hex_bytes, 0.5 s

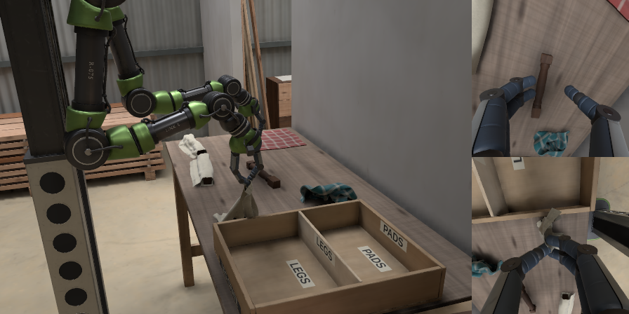R 10 495 1135, 0 100 0, -97 0 -24, 0, tips 0 -4 144, 12 2 144, -12 2 145. L 45 531 1667, 11 99 6, 85 -12 50, 45, tips 0 31 145, 12 -30 147, -12 -31 147. Base. Camera 685, -2 35 94, 100 4 0

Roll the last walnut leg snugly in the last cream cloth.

7F77FA7CC800800800FFF8008008008008008008008008007DF7DF7F08008008009B48008237FF8007DD8038007EE806800800800
